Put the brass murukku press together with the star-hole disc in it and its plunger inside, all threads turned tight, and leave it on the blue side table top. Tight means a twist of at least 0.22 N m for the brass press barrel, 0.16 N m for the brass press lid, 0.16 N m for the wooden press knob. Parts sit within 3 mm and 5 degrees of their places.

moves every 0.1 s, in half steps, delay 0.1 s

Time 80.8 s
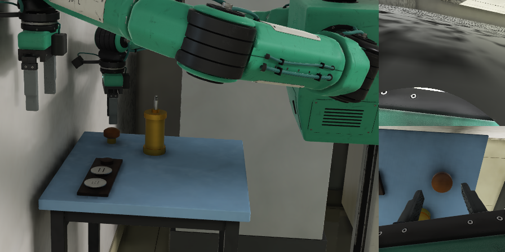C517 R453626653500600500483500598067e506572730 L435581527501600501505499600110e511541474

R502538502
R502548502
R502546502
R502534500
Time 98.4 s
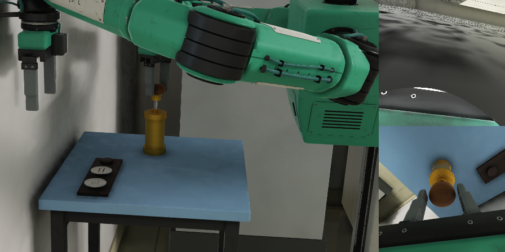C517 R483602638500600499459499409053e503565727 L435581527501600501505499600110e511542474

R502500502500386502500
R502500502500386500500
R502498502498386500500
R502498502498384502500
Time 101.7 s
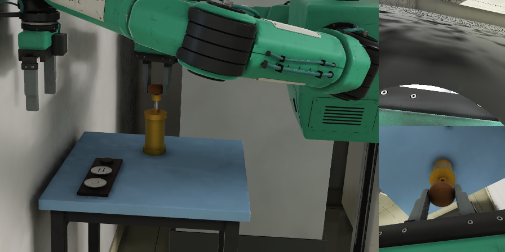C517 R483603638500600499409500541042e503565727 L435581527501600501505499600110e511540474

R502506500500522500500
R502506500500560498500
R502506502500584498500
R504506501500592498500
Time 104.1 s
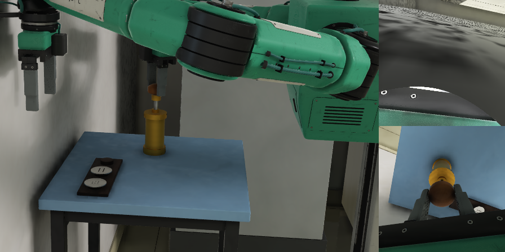C517 R482603638499600500541500409042e503565727 L435581527501600501505499600110e511540474

R504506499497594497500
R504506499498594498500
R504506499498594498500
R504506499498594498500
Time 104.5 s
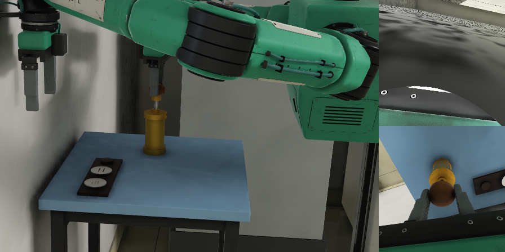C517 R483603638499600500472500404042e503565727 L435581527501600501505499600110e511540474

R504506499498594498500
R504506499498594498500
R504506499498594498500
R504506499498594500500
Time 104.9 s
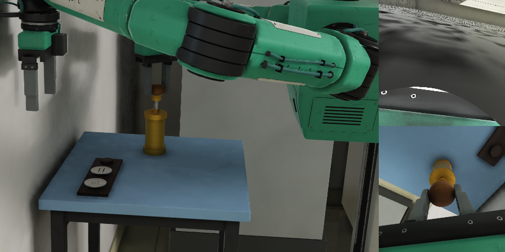C517 R483603638500600500416500446042e503565727 L435581527501600501505499600110e511540474

R502506500498580500500
R502506500498544500500
hold
hold
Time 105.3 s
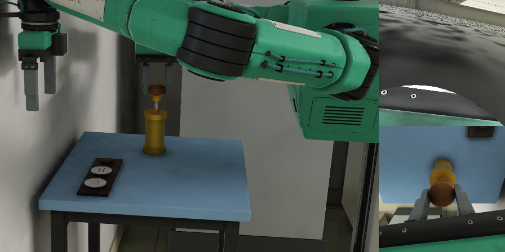C517 R483603638500600500401500488042e503565727 L435581527501600501505499600110e511540474

R502498502500500500510
R502494502500492500500
R502474500500456502500e500464502 Le497502503
R502456502498418502500e500450502 Le497504503
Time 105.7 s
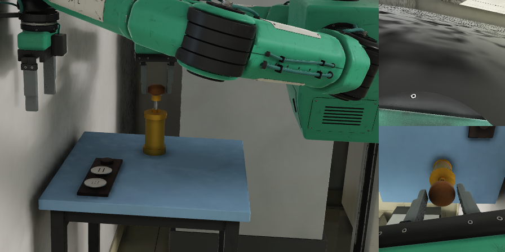C517 R483602638500600500402500481052e503565727 L435581527501600501505499600110e511540474

R502464502498400500500
R502488502500396500478
R502498500500396502500
R502500502500396502500
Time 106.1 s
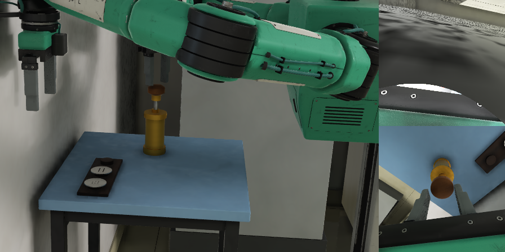C517 R483596638500600500442500419033e503559727 L435581527501600501505499600110e511541474

R502500502500396500500
R502498502500396500500e500500500
R502498500498396500500e502478502
R502498500498398502500
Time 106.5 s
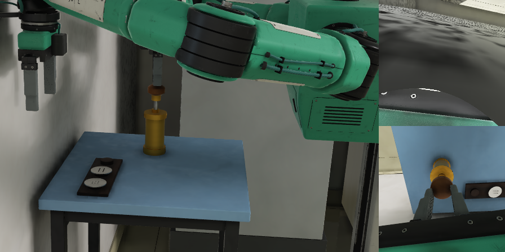C517 R483596638500600500517500402030e502560727 L435581527501600501505499600110e511541474

R502500502500398502500e500498500
R502500502500396500500
R500498502500396500500
R502498502498396500500
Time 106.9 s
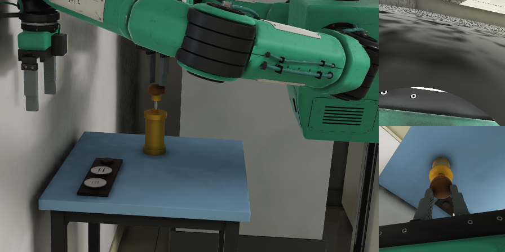C517 R483596638500600500582500443030e503558727 L435581527501600501505499600110e511541474

R502500502498396500500
R502502502500404502500
R502502502500440502500
hold
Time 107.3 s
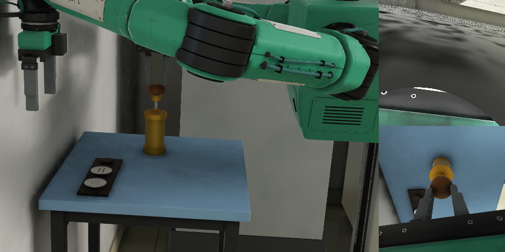C517 R483597638500600500599500513030e502561727 L435581527501600501505499600110e511541474

hold
R502498502500500500500
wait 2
R502500500
R502504500
R502510502500502500500
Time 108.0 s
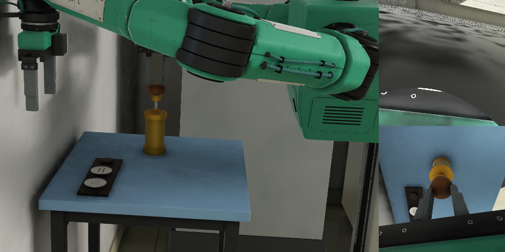C517 R483597638500600500599500517030e502561727 L435581527501600501505499600110e511541474

R502512502500514500500
R502518502500528500500
R502524502500548498500
R502528502500566498500
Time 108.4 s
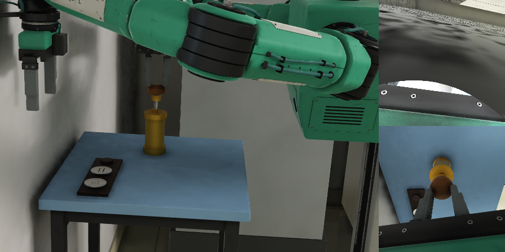C517 R483598638499600500600501506031e502562727 L436581527501600501505499600110e511541474

R502532502500574498500
R502534502499576496500
R502536502501576496500
R502536502501576496500
